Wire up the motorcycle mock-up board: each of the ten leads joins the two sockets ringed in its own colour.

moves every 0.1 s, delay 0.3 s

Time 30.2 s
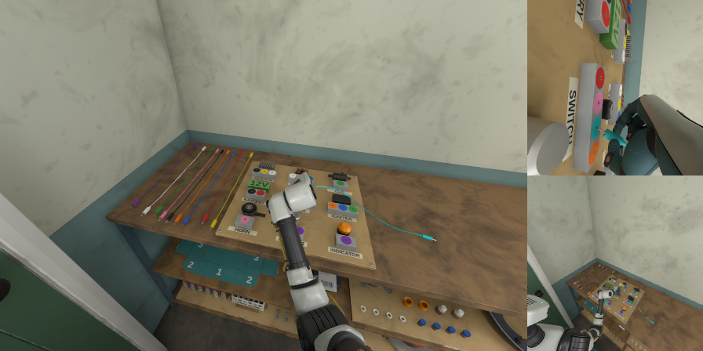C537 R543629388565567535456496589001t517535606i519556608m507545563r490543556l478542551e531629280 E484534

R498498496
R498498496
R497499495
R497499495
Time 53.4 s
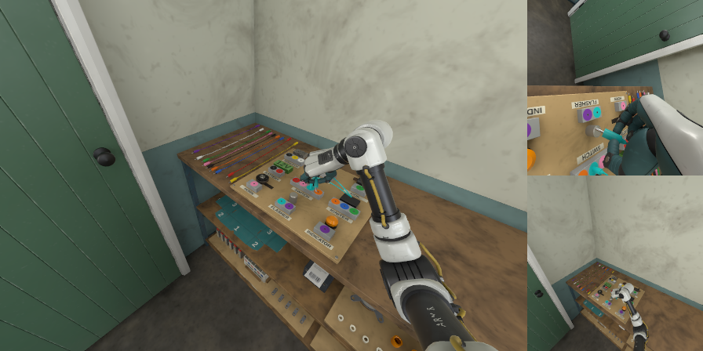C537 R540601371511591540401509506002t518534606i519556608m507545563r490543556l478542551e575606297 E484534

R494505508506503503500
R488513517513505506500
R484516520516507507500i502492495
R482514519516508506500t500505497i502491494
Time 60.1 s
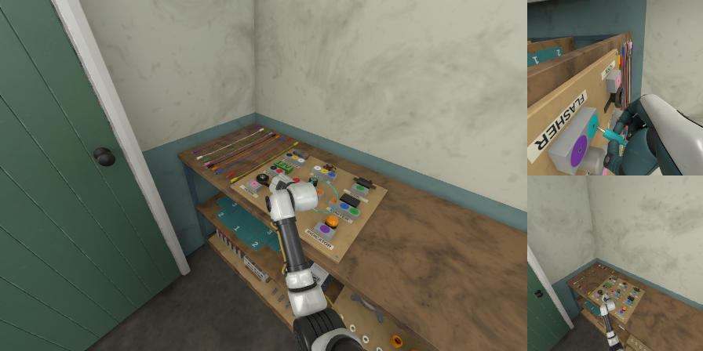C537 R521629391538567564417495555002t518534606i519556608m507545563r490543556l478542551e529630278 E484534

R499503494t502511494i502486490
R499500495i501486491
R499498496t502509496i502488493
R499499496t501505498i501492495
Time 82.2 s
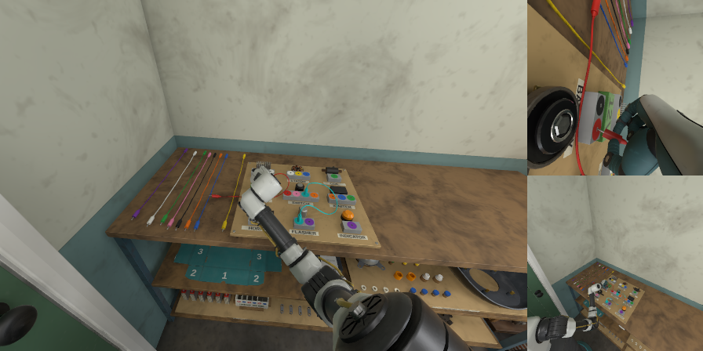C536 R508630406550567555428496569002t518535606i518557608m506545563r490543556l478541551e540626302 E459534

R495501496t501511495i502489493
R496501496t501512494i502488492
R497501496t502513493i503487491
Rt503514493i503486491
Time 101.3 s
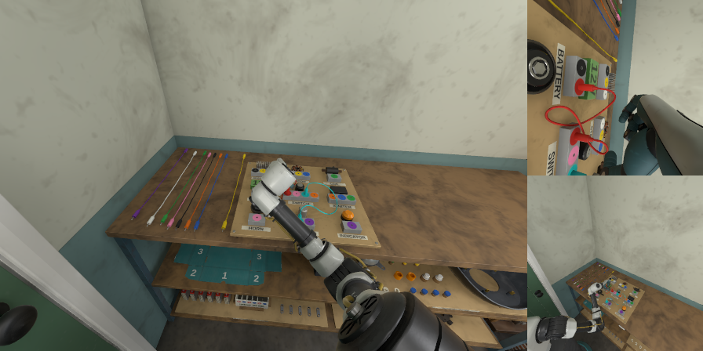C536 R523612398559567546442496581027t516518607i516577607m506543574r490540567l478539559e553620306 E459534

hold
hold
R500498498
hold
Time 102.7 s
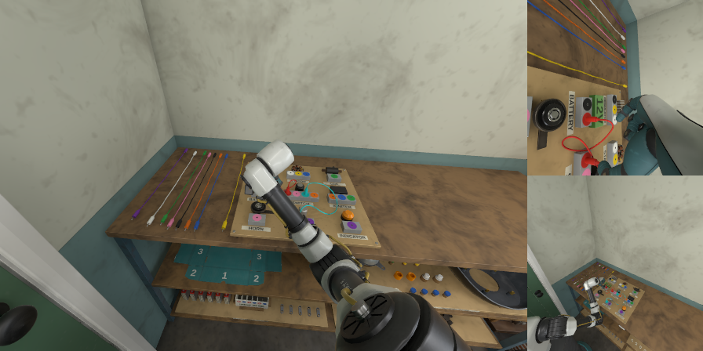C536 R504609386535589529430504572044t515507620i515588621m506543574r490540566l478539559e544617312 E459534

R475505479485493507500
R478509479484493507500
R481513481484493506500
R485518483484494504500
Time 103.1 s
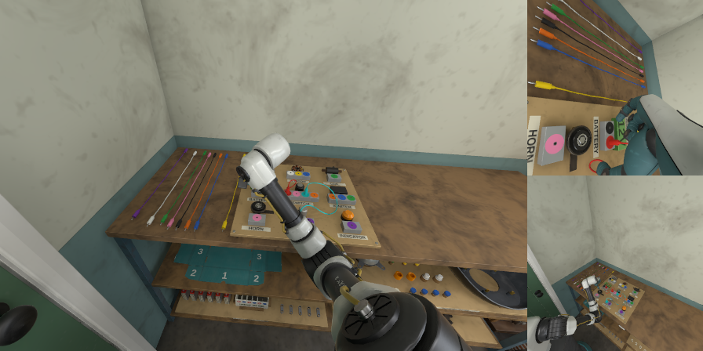C536 R493612376523597512422511562044t515506620i515588621m506543574r490540566l478539559e539616314 E459534

R486521484484495504500
R489523484483495504500
R491523484483495503500
R493522484483495503500
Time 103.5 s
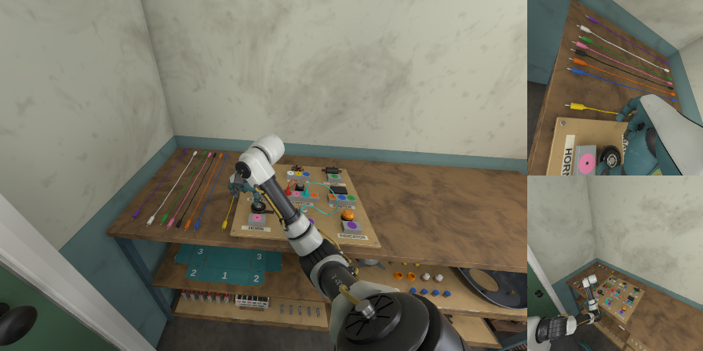C536 R486618369516598493417517552044t515506620i515588621m506543574r490540566l478539559e538616314 E459534

R495516486487496502500
hold
R499500497
hold
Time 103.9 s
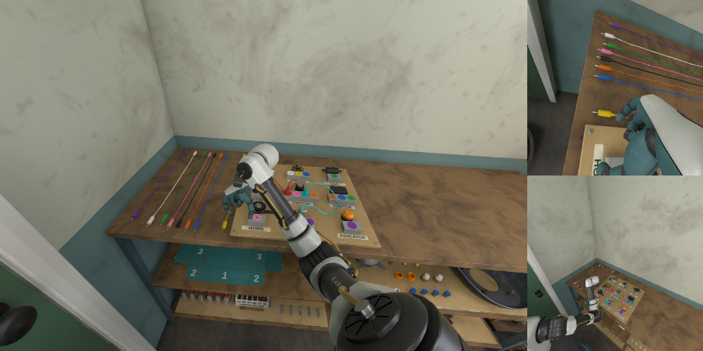C536 R482629361513594468412526540044t515506620i515588621m506543574r490540566l478539559e539617313 E459534

hold
hold
R500504499
R501511499500501501500
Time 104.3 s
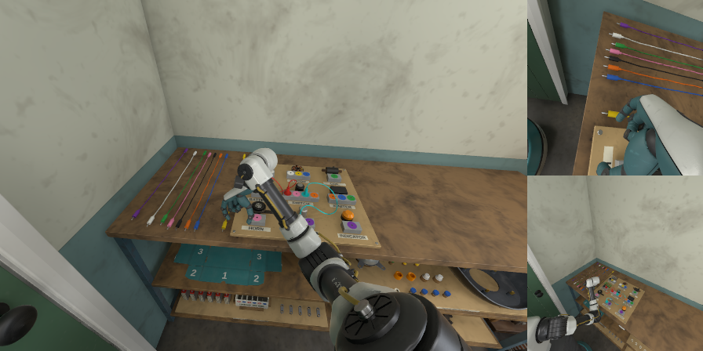C536 R482630361513594468412526539044t515506620i515588621m506543574r490540566l478539559e539617313 E459534

R501516499
R501516499500500500500
R500512499
R499507499
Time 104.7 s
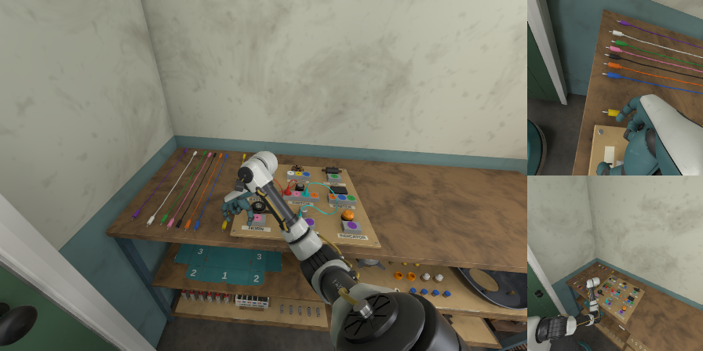C536 R482634361512594467412526540044t515506620i515588621m506543574r490540566l478539559e540619311 E459534

R495503499
R491500499
R489498499
R489498499
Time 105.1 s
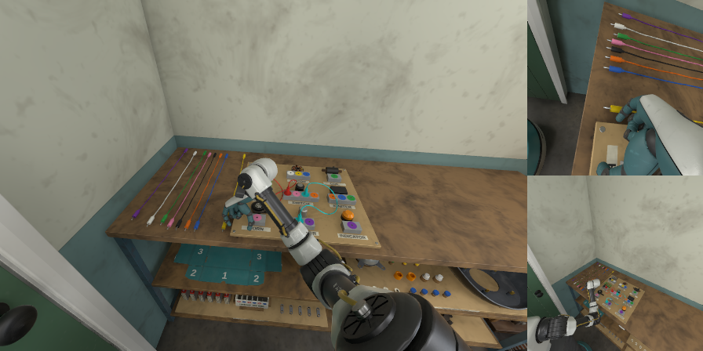C536 R482639361513594467412526540044t515506620i515588621m506543574r490540566l478539559e539620310 E459534

R490498500
R489498500
R489498500
R490497499
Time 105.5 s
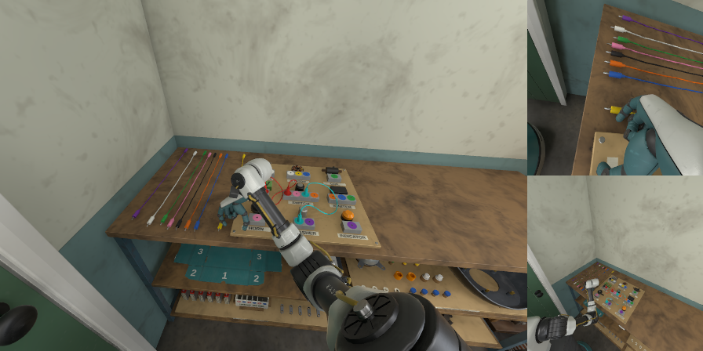C536 R477639361513594467412526540044t515506620i515587621m506543574r490540566l478539559e533621309 E459534

R496487499
R501478498i500501501
R502481499
hold
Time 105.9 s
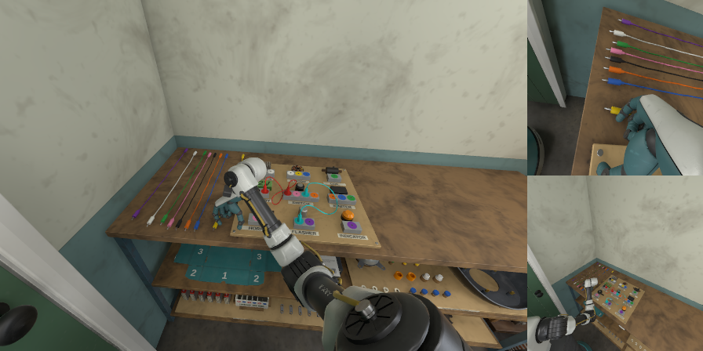C536 R474637362513594467412526540044t515506620i515587621m506543574r490540566l478539559e528621309 E459534

Ri500499500
hold
hold
hold
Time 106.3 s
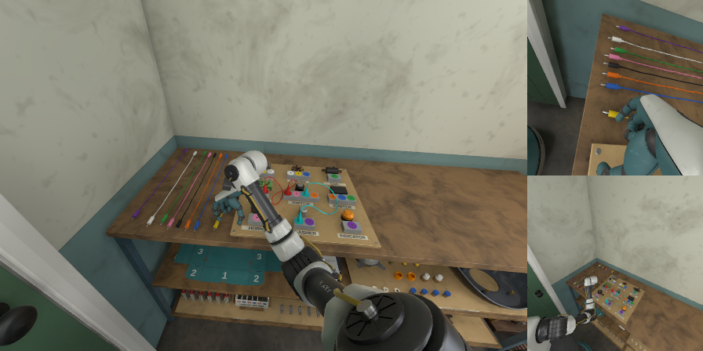C536 R474633362513594467412526540045t515506620i515588622m506543574r490540566l478539559e528619311 E459534

hold
hold
hold
R497500500500498502500t500502498i500497495
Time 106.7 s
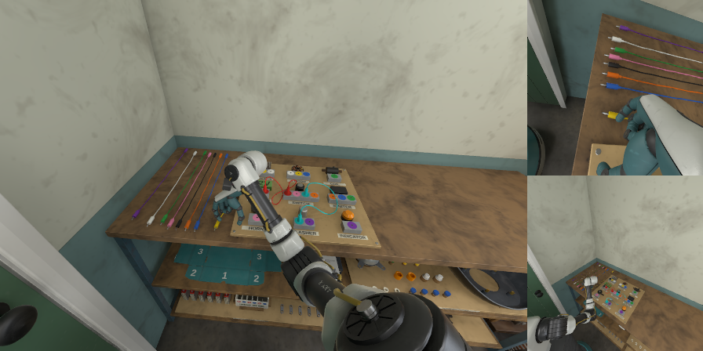C536 R474633362513594467412526540044t515506620i515587622m506543574r490540566l478539559e528619311 E459534

R494502501499497505500t501510491i501489486
R492503502499496506500t501512486i501489487
R492503502499495506500t501510489i502491492
R492503501499495505500t500507494i501491498
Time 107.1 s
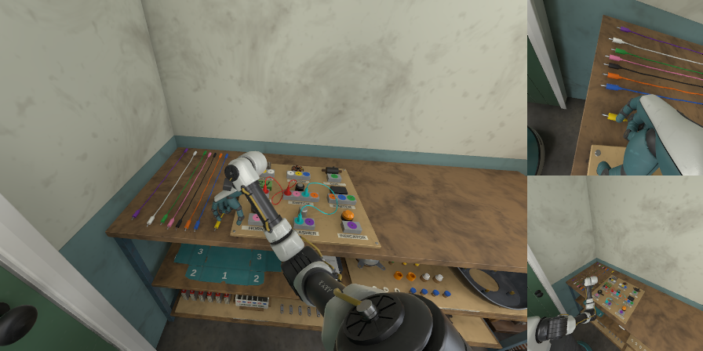C536 R473633362510594467410523537037t516510617i515581615m506543574r490540566l478539559e528619311 E459534

R492503501499496505500i500495500
R492503502499496506500i500495500
R492502502500495506500
R493502502500495506500t500501500
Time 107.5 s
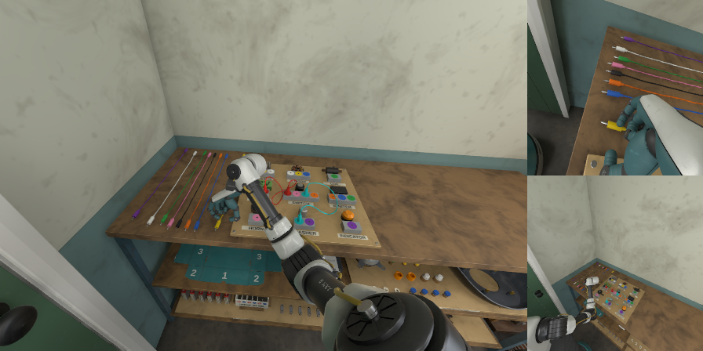C536 R469636363505594466406516530019t516522606i517569608m506543574r490540566l478539559e528619312 E459534

R492503501499496506500t501503500i500499500
R493504502499496505500t501504500
R492503502499496505500t500501500i500498499
R492502502499495506500t500504499i501494498m500500498r500501498l501500499
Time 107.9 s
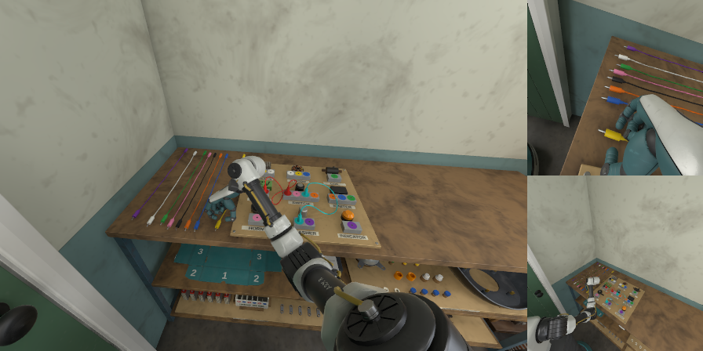C536 R466637365499594465403508524016t516524606i517567608m506543574r490540566l478539559e528618313 E459534

R493504501499495506500t500501500i500498500m499500500r500501500l501500500
R496509500t501505499i501496499m500500498r500500498l500500499
R498514499t500500501i499504501m500500501r500500501l500500501
R500514499t500499501
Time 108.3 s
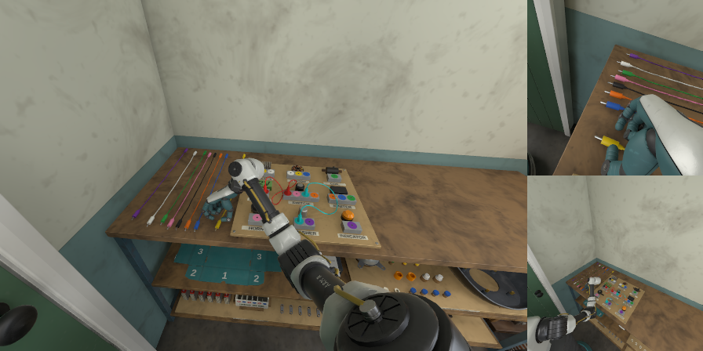C536 R463639366494593463401501517011t517528606i518563607m506543573r490541565l479539559e526616314 E459534

R500510498m500500502
R500504498
hold
hold
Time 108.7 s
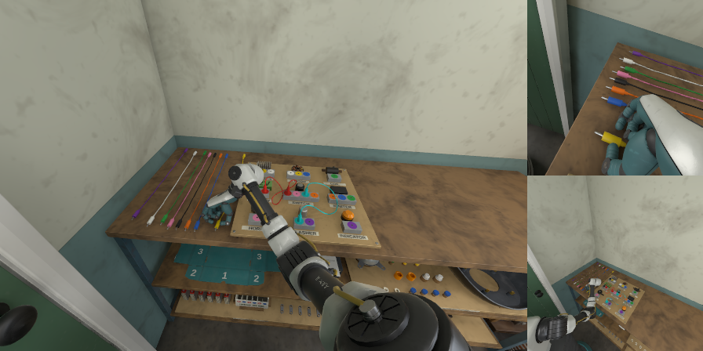C536 R462645366494593463401500517012t517528606i517566607m506543574r490541566l479539559e525617313 E459534

Rt500499501
Ri500500501
Rt500501501i500498501
Rt500504501i500496501
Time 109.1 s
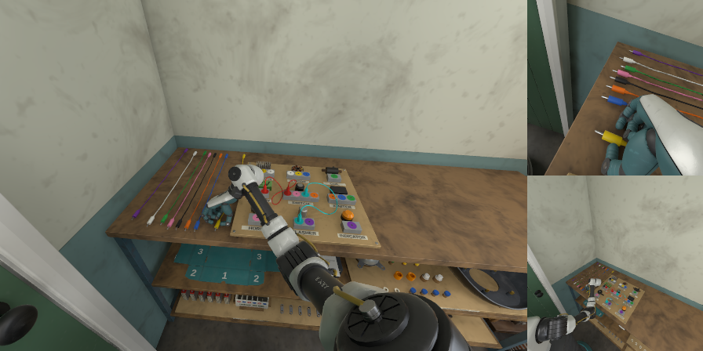C536 R462645366494593463401500517012t517528606i517566607m506543574r490541566l479539560e525617313 E459534

Ri500495500
Rt500504500i501495500
Ri501495500
Ri501495500
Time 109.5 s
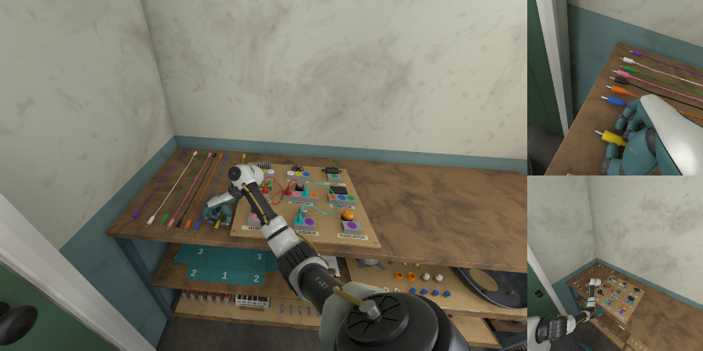C536 R462645366494593463401500517008t518530606i518563608m506543574r490541566l479539560e525617313 E459534

Rt499497500i500495500
Ri500495500
Rt500503499i500498499m500500499
Rt501510497i501495497m500500497r500500497l500500498
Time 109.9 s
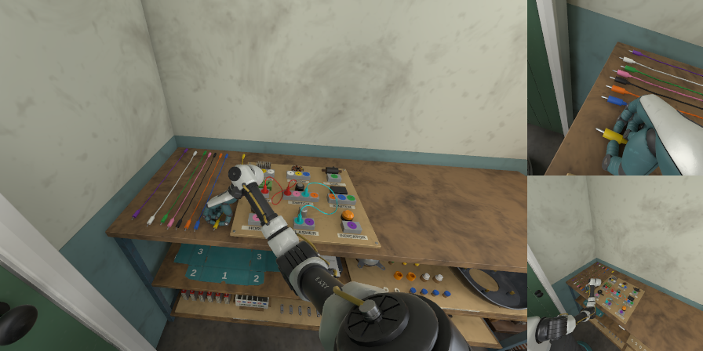C536 R462645366494593463401500517004t518532606i519558608m506543574r490541566l479539560e525617313 E459534

Rt501515494i502491494
R501497498i502490494m500500497r500500497l501500497
R500490498t501513494i502488494m500500497r500500497
R500479499t501510496i502490496m500500497l501501498
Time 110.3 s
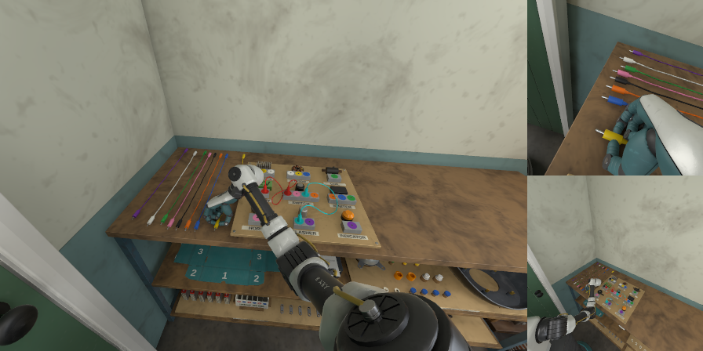C536 R462645366494593463401500517001t518534605i519556606m506543572r490541563l479539558e525617313 E459534

R499470499t500506498i500494498m500500497r500500497l500500498
R493462492502499502500t500505497i499495497m500500497l500500498
R483456483505497505500t501505497m500500497r500500497l500500498
R477452477506496506500m500500497l500501498
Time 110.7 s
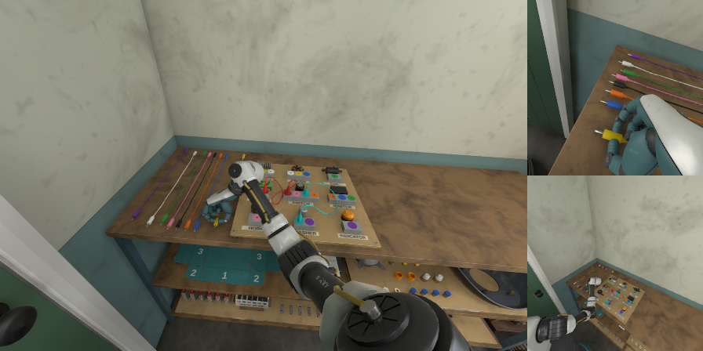C536 R462638366494593463401500517000t518534606i519556608m506543568r490540561l479540555e526616315 E459534

R477451474506496507500r499501498l500501498
R479451473506497507500m500501498
R482452472506497507500i501494497r500501499l500501499
R484452471506497508500m500501499r500501499l500501499
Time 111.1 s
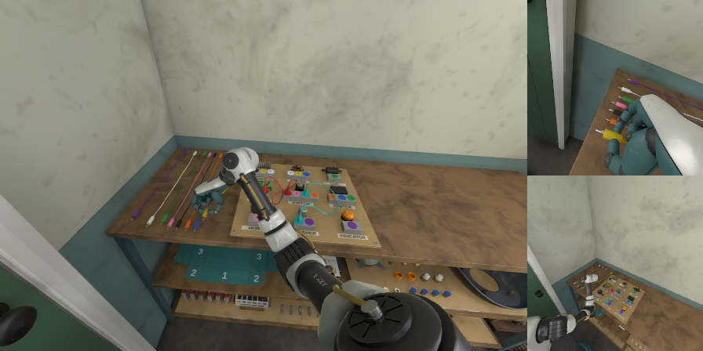C536 R454619358488595470401491512001t518534606i518557608m507543564r490541558l479540552e522616314 E459534

R486452470507497509500m500501499
R488452469507497509500r500501499
R489451468507498509500r500501499
R492452468507498509500
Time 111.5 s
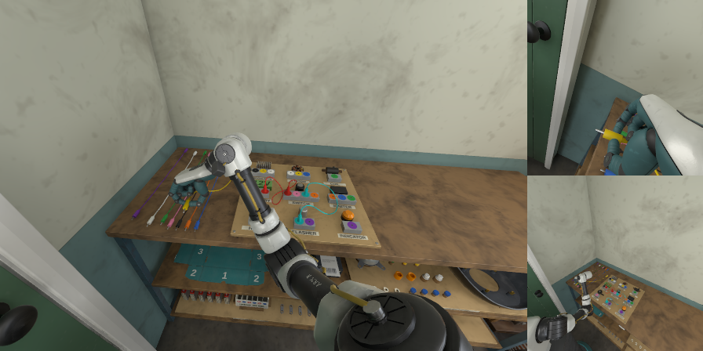C536 R447600347478595479402479506002t518534606i519557608m507545563r490542556l478542551e516615314 E459534

R494452468508499510500
R498450469509500511500
R501450472510501512500
R504459489511505510500
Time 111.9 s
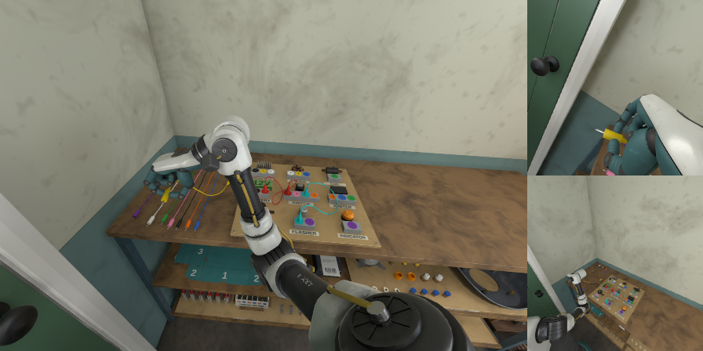C536 R443579334465593489406465501002t518534606i519557608m506545562r490543556l478542551e507613313 E459534

R506472512511510506500
R508488532510513502500
R509502545508514498500
R510511549506514496500t501506497i502493496
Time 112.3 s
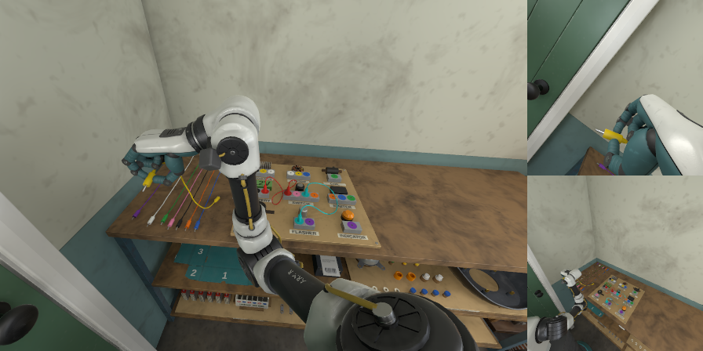C536 R444562332453588507412452501002t518534606i519557608m506545562r490543556l478542551e501608315 E459534

R511514549505513495500t501507496i502492495
R512516548505513494500t501509496i502490495
R512517548505513494500t501510495i501489494
R513519548505512493500t501512494i501488493
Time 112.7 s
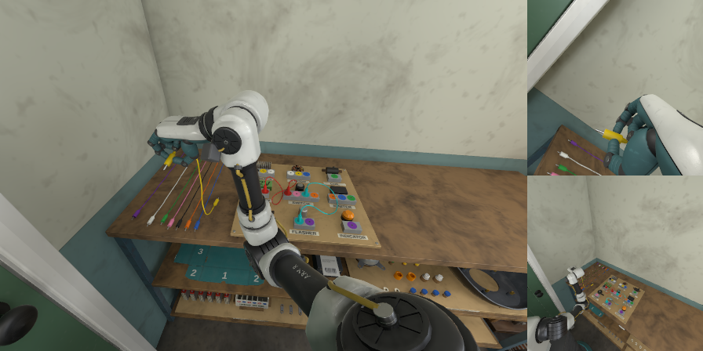C536 R448566352460588524411456514002t518534606i520556607m506545562r490543556l478542551e507607318 E459534

R515520547505512493500t502513493
R517521546505512493500
R518521545505512493500
R519521545505511492500i500488492
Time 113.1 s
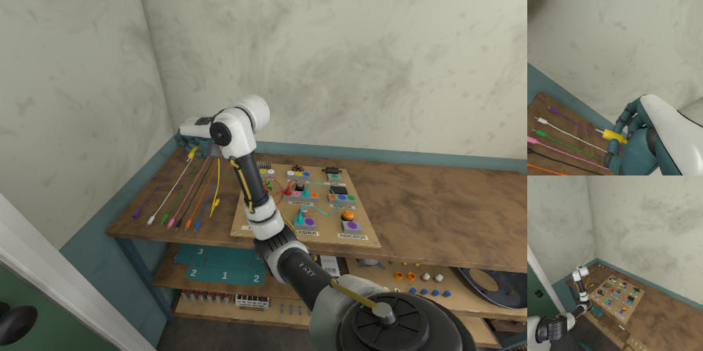C536 R455574374474590536411463527001t518534606i521556607m506545562r490543556l478542551e512608320 E459534

R519521544505511492500
R521522543505511492500
R522522542505511492500
R525523542505511491500
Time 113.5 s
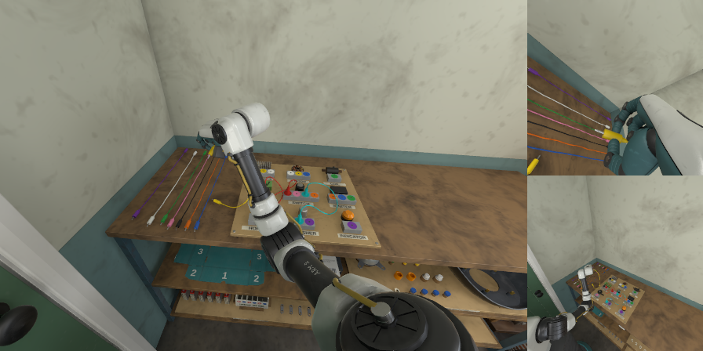C536 R463584394490589544413471540001t518535606i519556607m506545562r490543556l478542551e515607321 E459534

R526523540505511491500
R527523539506510490500
R528524538506510490500
R530524537506509490500
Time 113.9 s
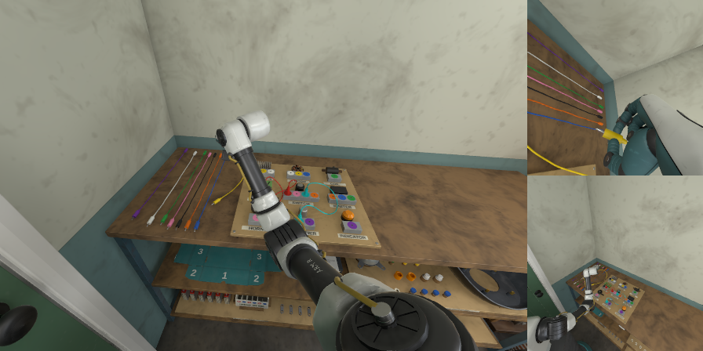C536 R475594413509586550417479552001t518535606i519556607m506545562r490543556l478542551e517606322 E459534

R531525535506509489500
R534524533506509488500
R535524531506508488500
R535523528505507488500
